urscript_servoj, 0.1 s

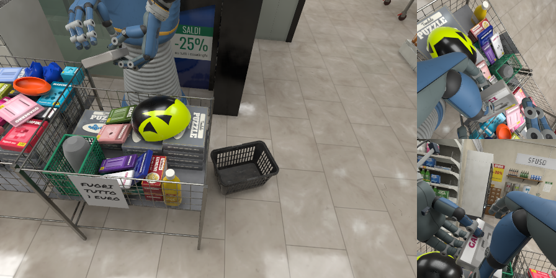R joints 130 10 40 126 18 63 -16, 682 35 1109, 47 40 -79, 88 -9 47, 154, tips 27 -29 189, 37 180 191, 7 180 193, -22 181 186. L joints 137 18 16 107 31 -15 47, 711 82 1081, 11 -92 -38, -40 -39 83, 30, tips 27 -48 197, 37 -104 199, 7 -104 199, -22 -104 193. Torso joints 311. Camera 1582 468 1644, -64 1 -77, -6 100 6
servoj([2.2766, 0.1801, 0.6910, 2.2043, 0.3112, 1.1008, -0.2758]) # right
rq_move(0) # right
set_thumb([0.027, -0.029, 0.189]) # right
set_index([0.037, 0.180, 0.191]) # right
set_middle([0.007, 0.180, 0.193]) # right
set_ring([-0.022, 0.181, 0.186]) # right
servoj([2.3962, 0.3095, 0.2825, 1.8621, 0.5346, -0.2686, 0.8243]) # left
rq_move(206) # left
set_thumb([0.027, -0.048, 0.197]) # left
set_index([0.037, -0.104, 0.199]) # left
set_middle([0.007, -0.104, 0.199]) # left
set_ring([-0.022, -0.104, 0.193]) # left
set_torso([0.311])

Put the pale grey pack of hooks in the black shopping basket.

servoj([2.2248, 0.2001, 0.7019, 2.3279, 0.2725, 1.3583, -0.1530]) # right
set_thumb([0.026, -0.030, 0.189]) # right
set_index([0.037, 0.179, 0.191]) # right
set_middle([0.007, 0.179, 0.192]) # right
servoj([2.4277, 0.3230, 0.2246, 1.8723, 0.5073, -0.2972, 0.8087]) # left
rq_move(230) # left
set_thumb([0.028, -0.064, 0.193]) # left
set_index([0.037, -0.093, 0.197]) # left
set_middle([0.007, -0.100, 0.198]) # left
set_ring([-0.022, -0.103, 0.193]) # left
